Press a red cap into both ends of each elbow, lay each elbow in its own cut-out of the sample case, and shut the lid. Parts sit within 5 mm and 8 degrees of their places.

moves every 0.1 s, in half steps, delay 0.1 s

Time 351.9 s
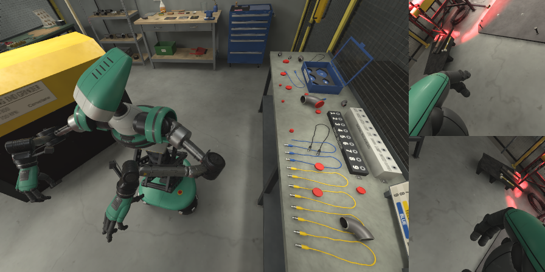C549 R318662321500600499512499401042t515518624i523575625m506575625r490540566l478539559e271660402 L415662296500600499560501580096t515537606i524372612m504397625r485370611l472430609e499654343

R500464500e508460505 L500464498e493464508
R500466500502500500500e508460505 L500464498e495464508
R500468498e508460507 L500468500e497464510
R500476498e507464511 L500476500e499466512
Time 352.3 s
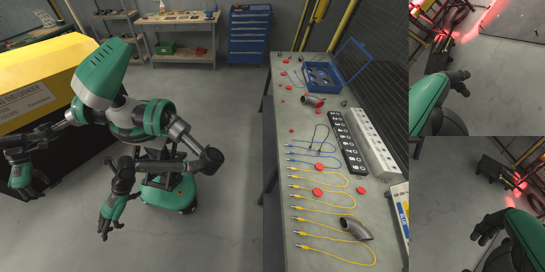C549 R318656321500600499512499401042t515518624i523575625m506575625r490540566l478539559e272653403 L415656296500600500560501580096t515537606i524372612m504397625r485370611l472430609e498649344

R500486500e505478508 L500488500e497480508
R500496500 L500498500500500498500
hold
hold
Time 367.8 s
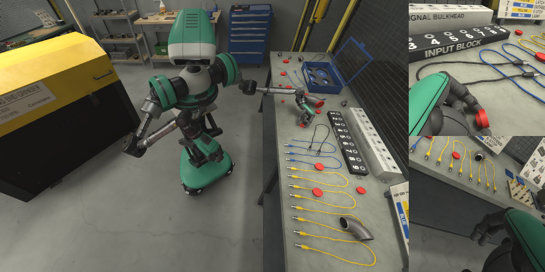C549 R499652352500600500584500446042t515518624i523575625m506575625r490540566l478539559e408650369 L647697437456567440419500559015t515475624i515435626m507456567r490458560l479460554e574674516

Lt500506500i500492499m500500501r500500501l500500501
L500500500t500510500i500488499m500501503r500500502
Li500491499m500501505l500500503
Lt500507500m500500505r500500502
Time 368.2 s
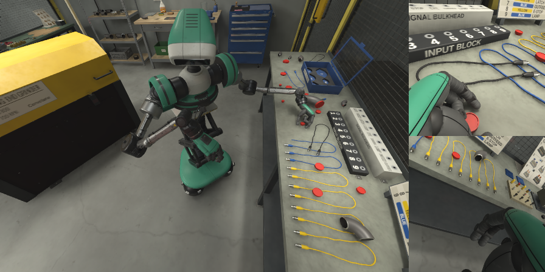C549 R499652352500600500584500446042t515518624i523575625m506575625r490540566l478539559e408650369 L647697437456567440419500559028t515484624i515425625m507457570r490458562l478460556e574674516

Lr500500502
Lm500500502r500500502l500500502
Lt499500500i500501500
L500494500t500499500r500501501
L500488500r500501501l500501501
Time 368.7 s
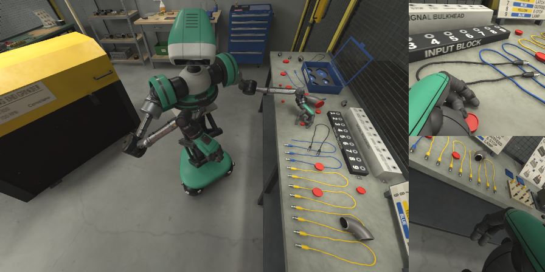C549 R499652352500600500584500446042t515518624i523575625m506575625r490540566l478539559e408650369 L647697437456567440419500559032t515487624i515424625m507457574r490458564l478460558e574674516

L500478500t500498500
L500470502t500497500r500501501
L502460504t500496500l501500500
L505452508
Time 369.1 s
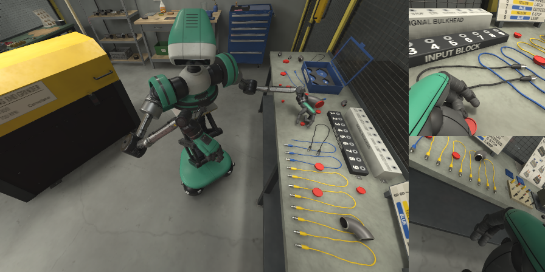C549 R499652352500600500584500446042t515518624i523575625m506575625r490540566l478539559e408650369 L647692437456567440419500559029t515484624i515425625m507457574r490460565l478461559e575673517

L509446513
L511444517
L509454515
L507468509
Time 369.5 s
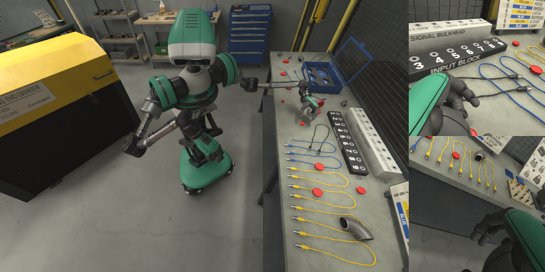C549 R499652352500600500584500446042t515518624i523575625m506575625r490540566l478539559e408650369 L649681439457567440419500559027t515482624i515425625m507457574r490460566l479460559e578669519

L504484504
hold
hold
hold
L483492489502506496500t500506500i500494500
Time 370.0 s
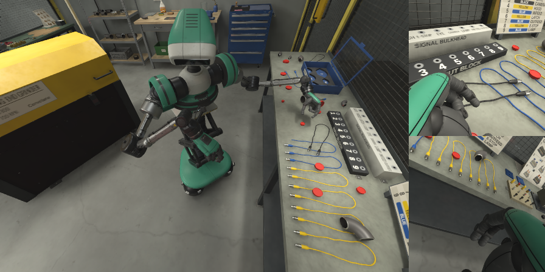C549 R499652352500600500584500446042t515518624i523575625m506575625r490540566l478539559e408650369 L650678440456567440419500559027t515482624i515425625m507457574r490460566l479460559e578668519

L462484475507512490500t500512500i500488500
L433474459511518481500t500513500i500487500
L408466443514524475500
L394460435516530471500
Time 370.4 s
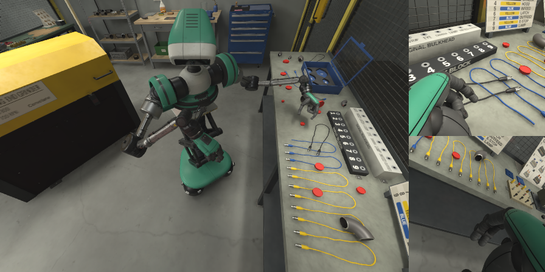C549 R499652352500600500584500446042t515518624i523575625m506575625r490540566l478539559e408650369 L642676436457573447424503565042t515492625i515414625m507457574r490460566l479460559e577668520

L392460434518532471500
L392460434518532471500e526466504
L390460432518530471500e534454498
L389458430516530471500e545442487
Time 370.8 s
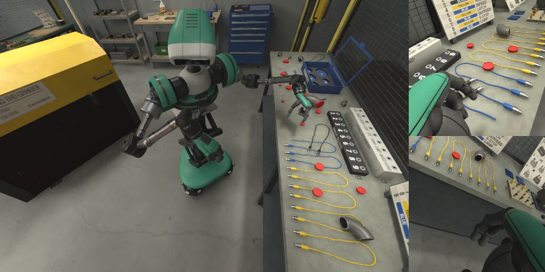C549 R499652352500600500584500446042t515518624i523575625m506575625r490540566l478539559e408650368 L619668423465587466442508581048t515496624i515411625m507457574r490460566l479460559e580664522

L390458432516532471500e554428474
L398464439516530475500e553432462
L410468446514524477500e539470435
L410468446514524477500e525510399
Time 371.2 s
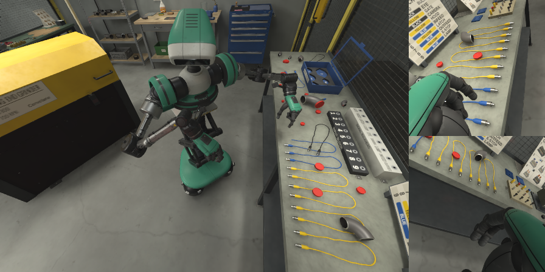C549 R499652352500600500584500446042t515518624i523575625m506575625r490540566l478539559e408650369 L596661409479597484464507593048t515496624i515411625m507457574r490460566l479460559e590650517

L402464441514528475500e519518373
L408466443514526477500e516498379
L429476457509518483500e510488408
L458484475505512488500
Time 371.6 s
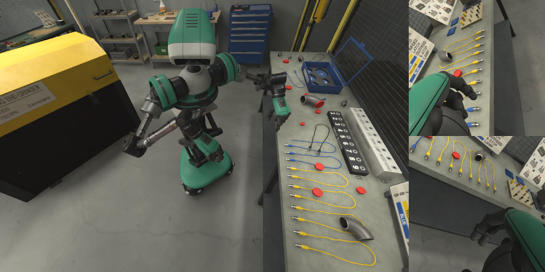C549 R499652351500600500584500446042t515518624i523575625m506575625r490540566l478539559e408650368 L575654397497600498484501599048t515496624i515411625m507457574r490460566l479460559e595650489

L482492493
hold
hold
L500500500
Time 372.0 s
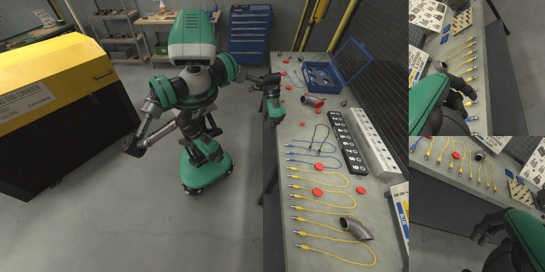C549 R499652352500600500584500446042t515518624i523575625m506575625r490540566l478539559e408650368 L572652396500600500488500599048t515496624i515411625m507457574r490460566l479460559e595650486

B501501502
B503506510
B506513520
B509521531
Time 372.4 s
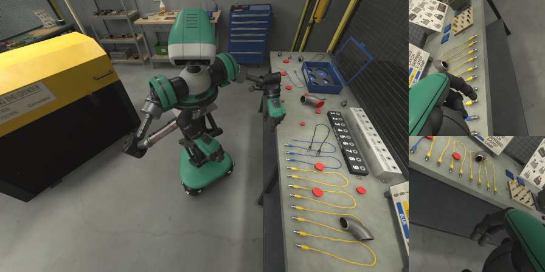C549 R501652352501600500585500447042t515518624i523575625m506575625r490540566l478539559e410650368 L573652396500600500487500599048t515496624i515411625m507457574r490460566l479460559e596650487

B513528542
B515535552
B517540561
B519545568
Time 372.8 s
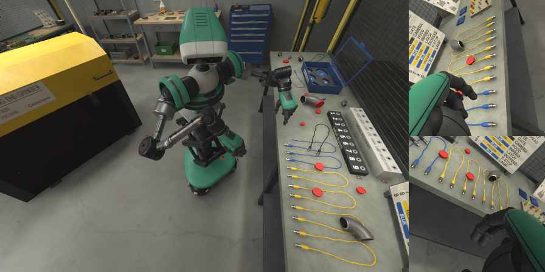C549 R528652358500600500591500457042t515518624i523575625m506575625r490540566l478539559e435650363 L594652411500600500475500597048t515496624i515411625m507457574r490460566l479460559e606650504

L502500504500500500500 B521549573
B521552577
B521553580
B521553580
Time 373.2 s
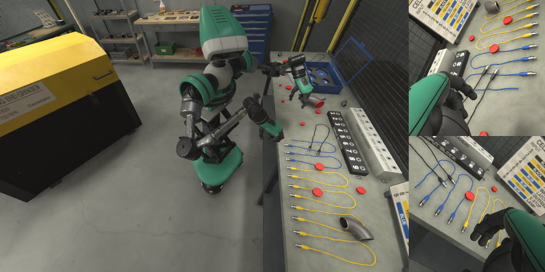C549 R579652380500600500598500481042t515518624i523575625m506575625r490540566l478539559e494650363 L630653448500600500452500588048t515496624i515411625m507457574r490460566l479460559e619650545

B521552578
B521550575
B520547570
B518542564
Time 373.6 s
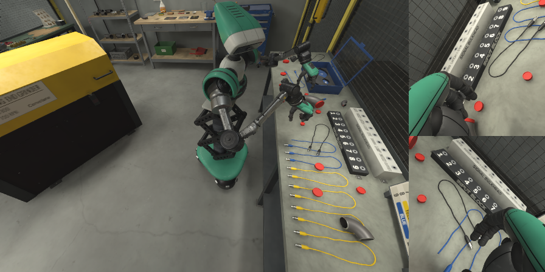C549 R620652412500600500600500504042t515518624i523575625m506575625r490540566l478539559e540650376 L654652489500600500433500575048t515496624i515411625m507457574r490460566l479460559e622650581

B516537556
B514531547
B511524536
B507516525
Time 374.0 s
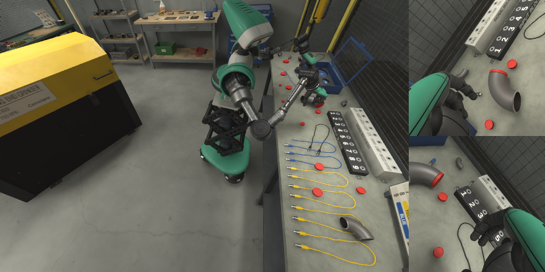C549 R642652437500600500598500518042t515518624i523575625m506575625r490540566l478539559e563650386 L665653518500600500423500564048t515496624i515411625m507457574r490460566l479460559e620650600

B504509514
hold
hold
hold
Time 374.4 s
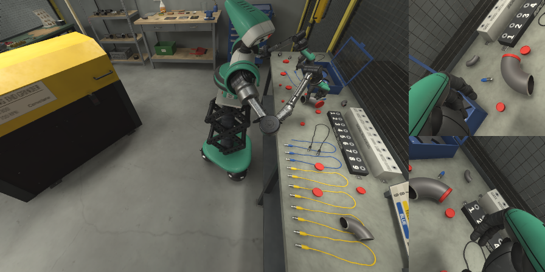C549 R648652445500600500597500523042t515518624i523575625m506575625r490540566l478539559e572650391 L667652528500600500420500560048t515496624i515411625m507457574r490460566l479460559e619650607

hold
hold
hold
hold
